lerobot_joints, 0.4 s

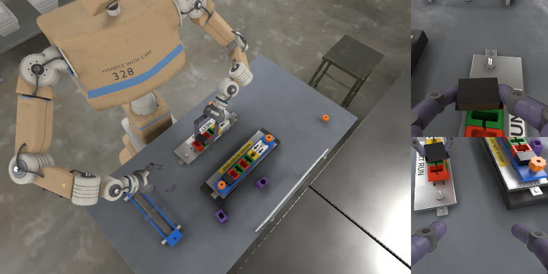R joints 51 41 -52 92 -64 7 133, 420 -123 125, 9 76 -65, 99 -12 0, 68, tips 0 -43 146, 0 42 146. L joints 18 37 -31 114 -62 -17 135, 340 92 78, 22 -74 -63, -96 -28 0, 34, tips 0 25 145, 0 -26 146. Torso joints 584. Base. Camera 776 -220 1062, -38 29 -88, 60 80 0
{"right_j1.pos": 50.9, "right_j2.pos": 40.8, "right_j3.pos": -52.3, "right_j4.pos": 91.6, "right_j5.pos": -63.9, "right_j6.pos": 6.9, "right_j7.pos": 132.7, "right_grip.pos": 54, "right_thumb_x.pos": 0.0, "right_thumb_y.pos": -42.8, "right_thumb_z.pos": 145.7, "right_index_x.pos": 0.0, "right_index_y.pos": 42.1, "right_index_z.pos": 146.5, "left_j1.pos": 18.4, "left_j2.pos": 36.6, "left_j3.pos": -31.0, "left_j4.pos": 113.5, "left_j5.pos": -62.1, "left_j6.pos": -17.1, "left_j7.pos": 134.7, "left_grip.pos": 27, "left_thumb_x.pos": 0.0, "left_thumb_y.pos": 24.7, "left_thumb_z.pos": 145.1, "left_index_x.pos": 0.0, "left_index_y.pos": -26.3, "left_index_z.pos": 145.9, "t1.pos": 583.7, "forward.pos": 0.0, "left.pos": 0.0, "turn_left.pos": 0.0}

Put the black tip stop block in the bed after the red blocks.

{"right_j1.pos": 50.8, "right_j2.pos": 40.9, "right_j3.pos": -52.3, "right_j4.pos": 91.7, "right_j5.pos": -63.8, "right_j6.pos": 6.9, "right_j7.pos": 132.7, "right_grip.pos": 54, "right_thumb_x.pos": 0.0, "right_thumb_y.pos": -42.1, "right_thumb_z.pos": 145.7, "right_index_x.pos": 0.0, "right_index_y.pos": 42.5, "right_index_z.pos": 146.5, "left_j1.pos": 25.1, "left_j2.pos": 28.5, "left_j3.pos": -37.4, "left_j4.pos": 103.9, "left_j5.pos": -64.9, "left_j6.pos": -16.5, "left_j7.pos": 128.7, "left_grip.pos": 16, "left_thumb_x.pos": 0.0, "left_thumb_y.pos": -6.4, "left_thumb_z.pos": 130.7, "left_index_x.pos": 0.0, "left_index_y.pos": 18.8, "left_index_z.pos": 121.5, "t1.pos": 583.7, "forward.pos": 0.1, "left.pos": -0.1, "turn_left.pos": 0.0}
